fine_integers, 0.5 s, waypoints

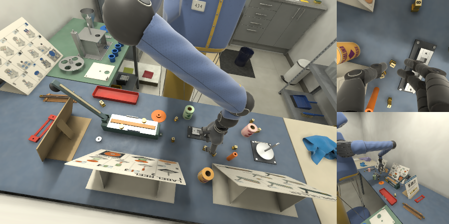R 694 67 79, 0 -1 -100, -100 -10 0, 34, tips 0 -26 177, 15 39 178, -15 22 178. Base. Camera 1020 -213 825, -57 8 -82, -2 99 11
69373,6694,7948,23228,-21031,156,3441,0,-2637,17657,1517,3867,17838,-1517,2240,17828,0,0,0

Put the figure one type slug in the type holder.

69207,7042,3538,23622,-20724,109,3477,0,-2624,17650,1517,3931,17787,-1517,2297,17763,0,6,5
